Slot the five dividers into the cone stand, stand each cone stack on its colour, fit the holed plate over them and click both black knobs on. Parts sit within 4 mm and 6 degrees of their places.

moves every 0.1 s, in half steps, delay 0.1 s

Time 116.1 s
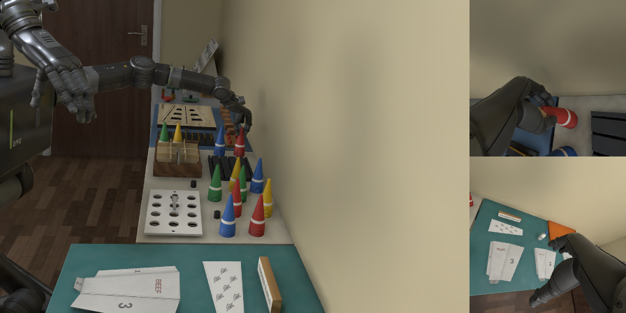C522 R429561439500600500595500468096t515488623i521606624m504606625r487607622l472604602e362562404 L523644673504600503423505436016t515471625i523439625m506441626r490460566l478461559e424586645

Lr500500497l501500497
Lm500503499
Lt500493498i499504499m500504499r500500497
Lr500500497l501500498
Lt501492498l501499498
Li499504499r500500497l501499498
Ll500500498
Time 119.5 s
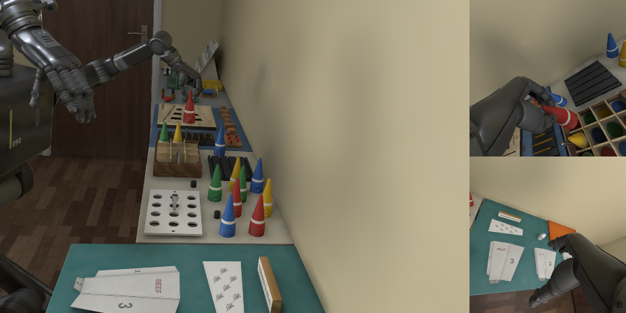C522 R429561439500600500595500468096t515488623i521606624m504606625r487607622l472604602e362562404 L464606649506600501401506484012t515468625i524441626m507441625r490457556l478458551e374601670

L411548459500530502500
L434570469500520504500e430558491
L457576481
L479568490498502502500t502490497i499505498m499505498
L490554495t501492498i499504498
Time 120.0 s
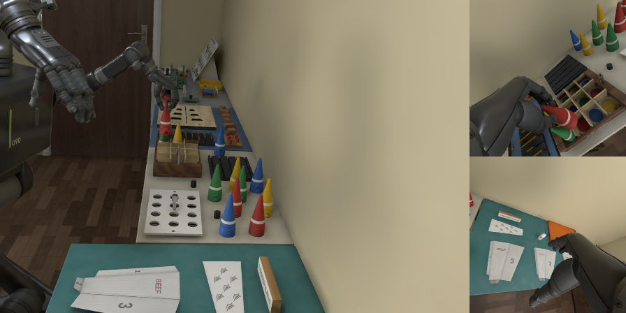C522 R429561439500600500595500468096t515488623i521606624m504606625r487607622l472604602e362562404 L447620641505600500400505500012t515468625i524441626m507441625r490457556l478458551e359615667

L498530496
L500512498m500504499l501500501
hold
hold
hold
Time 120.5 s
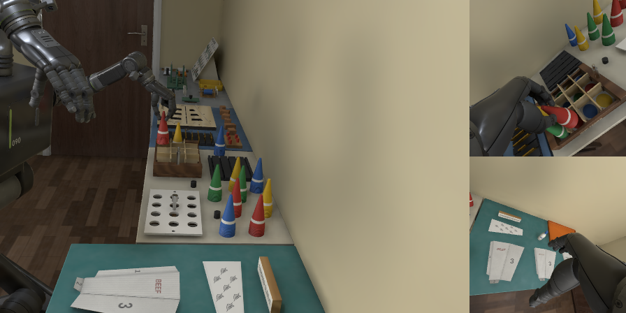C522 R429561439500600500595500468096t515488623i521606624m504606625r487607622l472604602e362562404 L447626641505600500400505500012t515468625i523441625m506441625r490457556l478458551e357617667

hold
hold
L504498498
hold
hold
L500500500
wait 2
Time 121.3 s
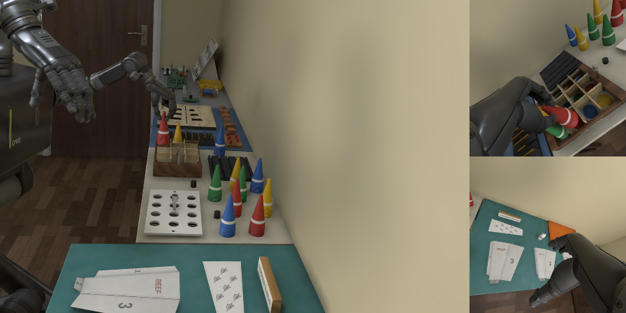C522 R429561439500600500595500468096t515488623i521606624m504606625r487607622l472604602e362562404 L447626641505600500400505500012t515468625i523441625m506441625r490457556l478458551e357616667

hold
L502500500
L502504500
L502508500
L500510498
L500510498
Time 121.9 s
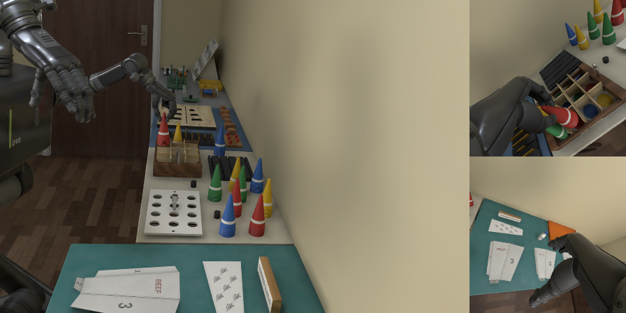C522 R429561439500600500595500468096t515488623i521606624m504606625r487607622l472604602e362562404 L447627641505600500400505500012t515468625i523441625m506441625r490457556l478458551e356617667

L500510498
L502510500
hold
hold
hold
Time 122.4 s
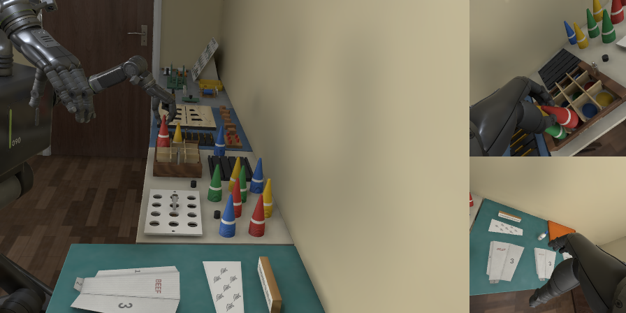C522 R429561439500600500595500468096t515488623i521606624m504606625r487607622l472604602e362562404 L447629641505600500400505500012t515468625i523441625m506441625r490457556l478458551e355617666

L504506496504500498500e504504498
L509514493506500498500e502504500
L509530493e496506498
L504540496e486510495
L498542498
L494534498
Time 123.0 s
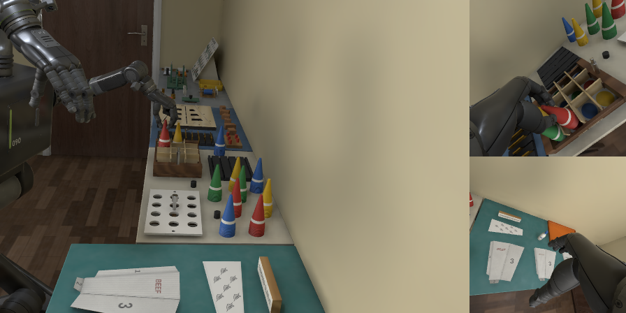C522 R429561439500600500595500468096t515488623i521606624m504606625r487607622l472604602e362562404 L448636640506600502400506501012t515468625i523441625m506441625r490457556l478458551e353619665

L496522500
L498512500t500494498i500503499
L500504500502500500500t500498500i500501500m500501500
Lt500501500i500499500m500499500
Lt500501500i500498500m500498500
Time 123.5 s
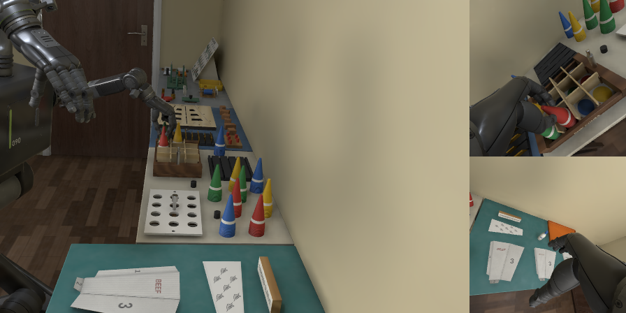C522 R429561439500600500595500468096t515488623i521606624m504606625r487607622l472604602e362562404 L448640641506600503400506501013t515469625i524441625m506441626r490457556l478458551e351620665

Lt500502500i500498500m500498500
Lt500502500i500497500m500497500
Lt500505500i500494500m500493500r500501501l500501501
Lt500503500r500501502l500500503
Lr500501503l501502505
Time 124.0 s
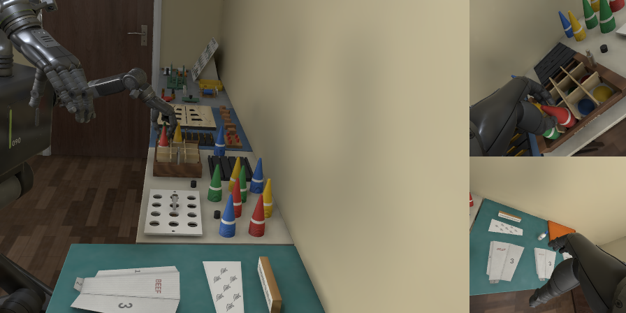C522 R429561439500600500595500468096t515488623i521606624m504606625r487607622l472604602e362562404 L448640641506600503400506501023t514473625i524435625m506435626r490457557l478459552e351620665

Lt501500500r500502507l500501503
L500496498l501503504
L500478498r500500503
L502456494r500500502l501501503e518492507
L513438485r500500502e539478513
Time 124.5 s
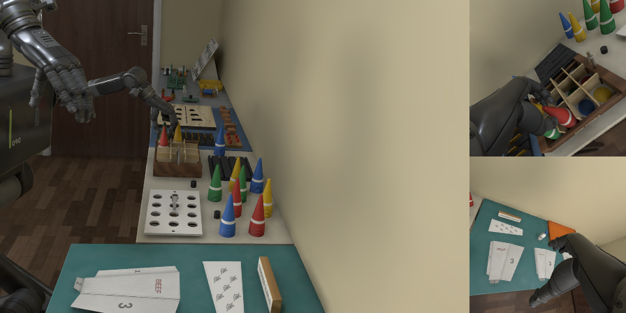C522 R429561439500600500595500468096t515488623i521606624m504606625r487607622l472604602e362562404 L447638640506600503400506501026t515474625i524433625m506432626r490459564l479462558e352619665

L524432468e557464518
L542446445500502500500l500499501
L556470424498504500500
L566490413498506502500
L569498409498506500500
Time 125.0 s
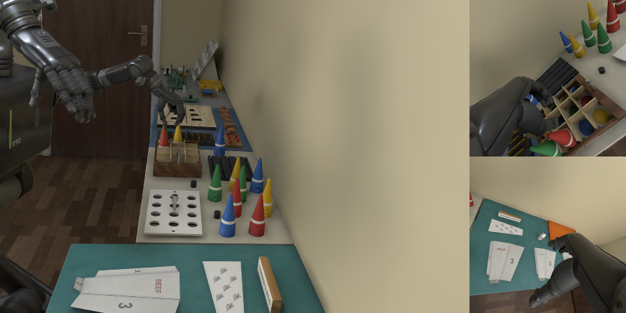C522 R429561439500600500595500468096t515488623i521606624m504606625r487607622l472604602e362562404 L456626628506600502400506502026t515474625i524433625m506432626r490459566l478461559e366609669

L569502407500506500500
L567502409
L565502408498504500500
L567502409498506498500e595418459
L567502409498506498500
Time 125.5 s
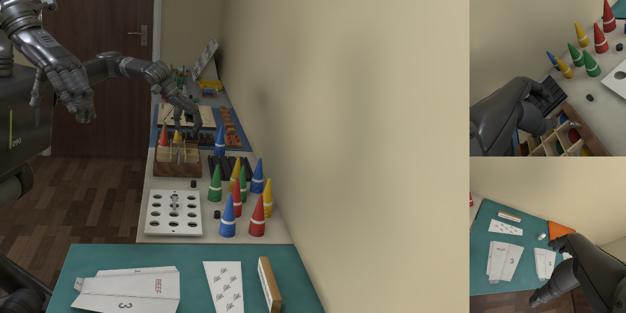C522 R429561439500600500595500468096t515488623i521606624m504606625r487607622l472604602e362562404 L475627604505600502400505507026t515474625i524433625m506432626r490459566l478461560e395583664

L567502411498504498500
L567504409498504500500
L567502409498506500500
L567500409
L565500410498504498500e576472415
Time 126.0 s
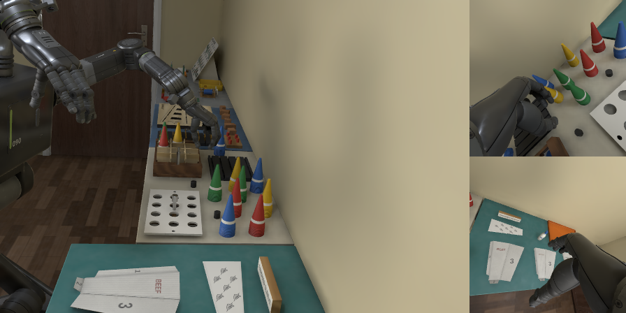C522 R429561439500600500595500468096t515488623i521606624m504606625r487607622l472604602e362562404 L492628581505600500401505511026t515474625i524433625m506432626r490459566l478461560e418570647

L565500410500506498500e571474411
L567502411
L565502410498504500500
L564502412498504500500
L562502416498506498500
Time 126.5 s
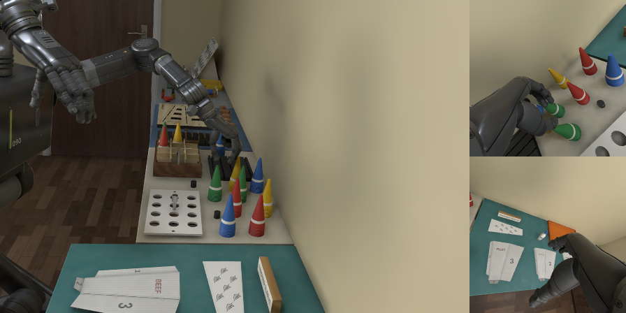C522 R429561439500600500595500468096t515488623i521606624m504606625r487607622l472604602e362562404 L509629559504600500401504515026t515474625i524433625m506432626r490459566l478461560e434567625

L558506424498506498500
L540514447e529512436
L520522473
L505516492
L500506502
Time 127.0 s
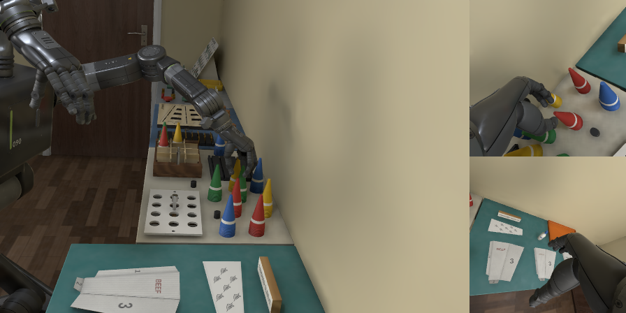C522 R429561439500600500595500468096t515488623i521606624m504606625r487607622l472604602e362562404 L518633547505600499402505518026t515474625i524433625m506432626r490459566l478461560e441571611

hold
hold
hold
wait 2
L496498504
hold
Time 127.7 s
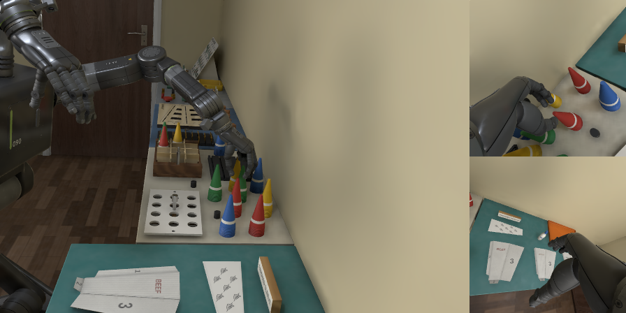C522 R429561439500600500595500468096t515488623i521606624m504606625r487607622l472604602e362562404 L518633547505600499402505518026t515474625i524433625m506432626r490459566l478461560e441571612

L496496504
hold
hold
hold
L500520502
L500542502
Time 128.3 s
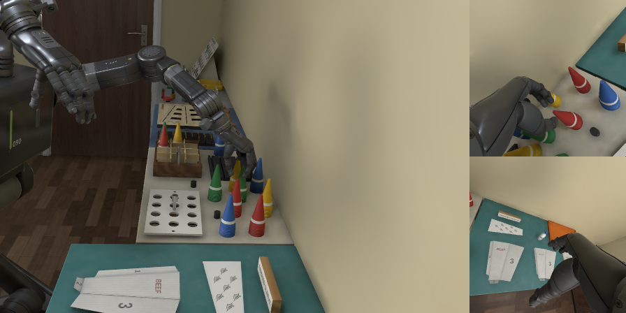C522 R429561439500600500595500468096t515488623i521606624m504606625r487607622l472604602e362562404 L518633547505600499402505518026t515474625i524433625m506432626r490459566l478461560e440570612

L498554502
L498548502
L498530502
hold
hold
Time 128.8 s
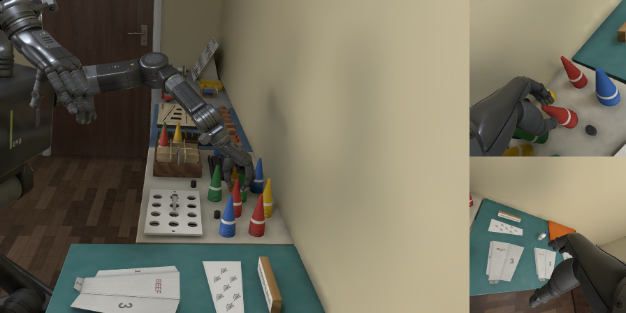C522 R429561439500600500595500468096t515488623i521606624m504606625r487607622l472604602e362562404 L518644547505600499402505518026t515474625i524433625m506432626r490459566l478461560e442576612

Lt500496500i500503500m500504500
Lt500494500i500505500m500506500
Lt500494500
Lt500494500i500505500m500506500
Lt500494500i500505500m500506500
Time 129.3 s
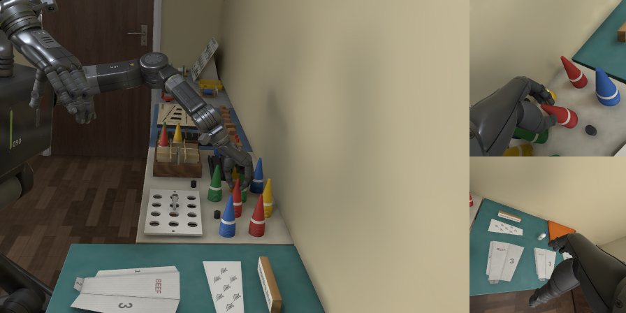C522 R429561439500600500595500468096t515488623i521606624m504606625r487607622l472604602e362562404 L518644547505600499402505518016t515469625i524438625m506438626r490459566l478461560e442576612

Lt500499499i500503500m500503499
Lt500494498i499501499
Lt501489496i499502498m500503497r500500498l501500498
Lt501485495i499504498m500505497r500500497
Lt501487496l501500497
